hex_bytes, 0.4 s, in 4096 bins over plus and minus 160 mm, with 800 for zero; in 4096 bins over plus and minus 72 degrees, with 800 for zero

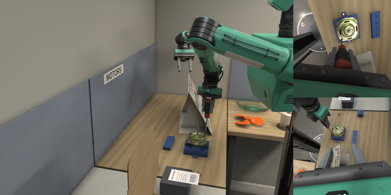R 215 350 1504, 0 74 -67, -100 0 -1, 50. L 308 507 1288, -5 100 -6, -77 0 64, 29. Base. Camera 1563, 0 32 95, 100 0 0

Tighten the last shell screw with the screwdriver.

8008008008008008008BE8007F07FD85D80B28DFEE800800800
